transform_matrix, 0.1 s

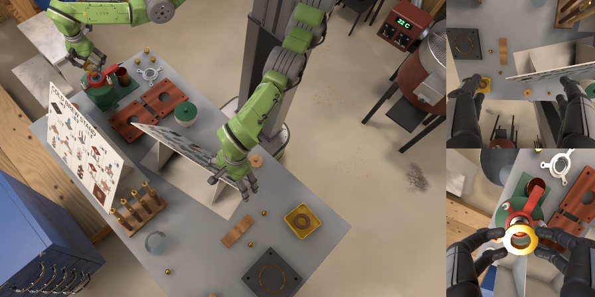R 543 -388 201, -1 0 -100, -49 87 1, 43, tips 19 -30 130, 18 29 130, -18 29 130, -18 -29 131. L 503 331 313, 0 0 -100, 0 -100 0, 126, tips 18 74 147, 18 -74 147, -18 -74 147, -18 74 147. Base. Camera 764 528 1188, -32 -29 -90, -71 70 3
right matrix: -0.874 -0.486 -0.009 0.543 -0.487 0.874 0.003 -0.388 0.006 0.007 -1.000 0.201; gripper: 0.043; thumb: 0.019 -0.030 0.130; index: 0.018 0.029 0.130; middle: -0.018 0.029 0.130; ring: -0.018 -0.029 0.131
left matrix: 1.000 0.000 -0.002 0.503 0.000 -1.000 0.001 0.331 -0.002 -0.001 -1.000 0.313; gripper: 0.126; thumb: 0.018 0.074 0.147; index: 0.018 -0.074 0.147; middle: -0.018 -0.074 0.147; ring: -0.018 0.074 0.147
base: 0.000 0.000 0.000

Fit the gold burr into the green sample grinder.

right matrix: -0.871 -0.492 0.001 0.546 -0.492 0.870 -0.003 -0.395 0.001 -0.003 -1.000 0.192; gripper: 0.028; thumb: 0.018 -0.024 0.128; index: 0.018 0.020 0.127; middle: -0.018 0.020 0.127; ring: -0.018 -0.019 0.127
